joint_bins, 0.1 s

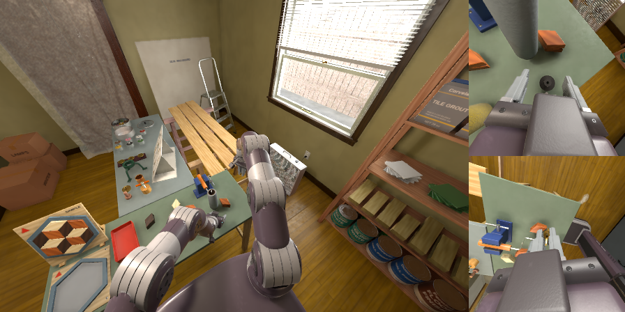R joints 24 59 5 68 0 48 38, 538 -401 1089, 0 0 -100, -88 -47 0, 13. L joints -44 72 31 65 1 -30 0, 450 -187 908, 49 -46 -74, -69 -72 0, 70. Torso joints 927. Base. Camera 16 -46 1809, 64 -37 -68, -50 -86 0

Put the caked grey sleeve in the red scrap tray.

128 128 128 128 128 128 128 1 133 117 132 137 127 117 129 212 128 128 128 128
